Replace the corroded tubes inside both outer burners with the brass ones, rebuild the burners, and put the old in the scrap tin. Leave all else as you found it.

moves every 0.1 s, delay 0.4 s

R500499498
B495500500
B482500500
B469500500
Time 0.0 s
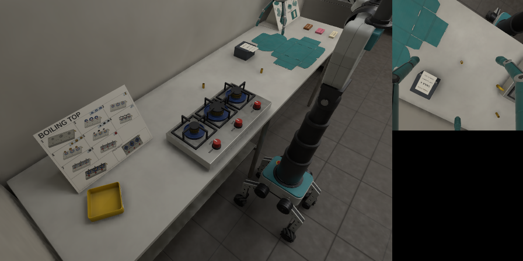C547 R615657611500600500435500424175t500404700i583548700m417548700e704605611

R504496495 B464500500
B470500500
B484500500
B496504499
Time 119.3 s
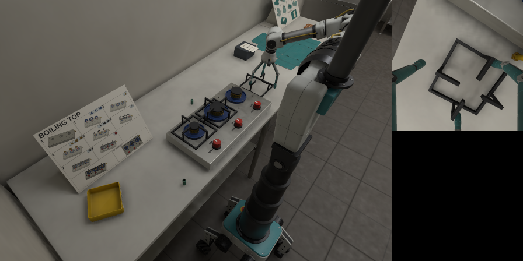C547 R603721562500600500424500565153t500417700i571542700m429542700e668608508

Rt500504500
Rt500505500
hold
Rt500504500
Rt500505500
Rt500505500
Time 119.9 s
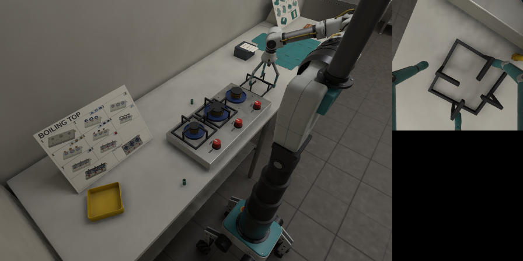C547 R603721561500600500424500565148t500424700i573542700m430541699e668608508

Rt500505500
Rt500505500
Rt500505500
Rt500505500
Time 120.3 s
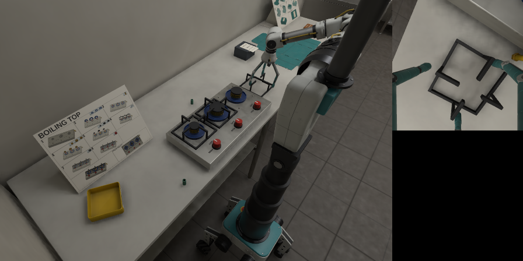C547 R603721561500600500424500565144t500431700i573542700m430542699e668608508

Rt500505500
Rt500505500
Rt500505500
Rt500505500
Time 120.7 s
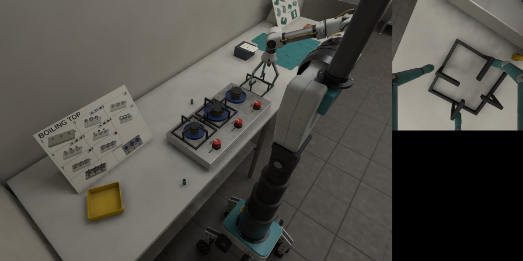C547 R603721561500600500424500565139t500437700i573542700m430542699e668608508

Rt500505500
Rt500501500i499499500m503497501
Rt500511499i484490503m517489503
Rt500522497i469481503m532480502
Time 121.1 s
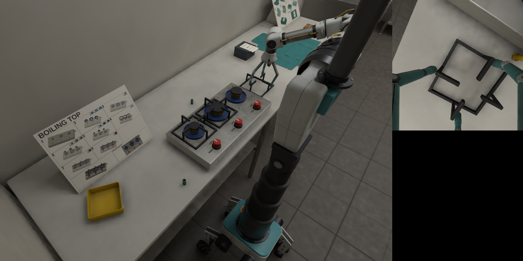C547 R603721561500600500424500565135t500445700i573542700m430542699e668608508

Rt500531495i461476502m539475500
Rt500532495i473477501m528476500
Rt500534495i473476499m528475498
Ri476476498
hold
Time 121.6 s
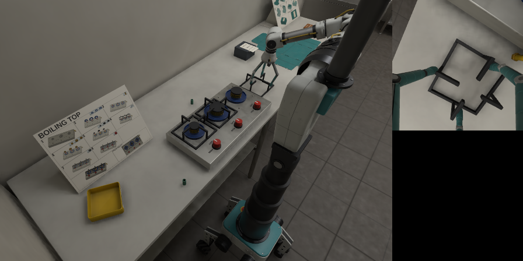C547 R603721561500600500424500565115t500446699i558540702m445539701e668608508

hold
R500486498
R500473498
R497455496
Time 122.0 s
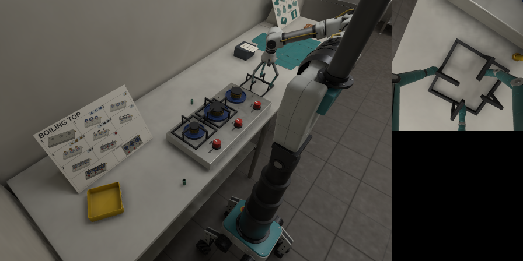C547 R603721561500600500424500565103t500447699i547539702m455539701e668608508

R494441492
R487434485
R482432478
R474438469e506496496
R468445461
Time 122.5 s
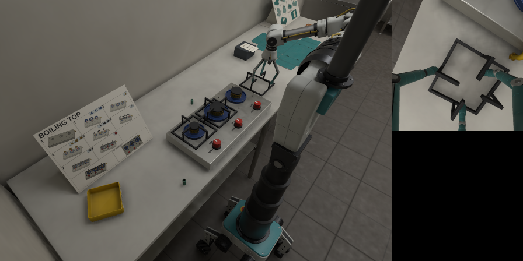C547 R603715561500600499424501565102t500447699i546539702m456539701e670607507

R461456454
R457465450
R454474447
R452481446e480506514
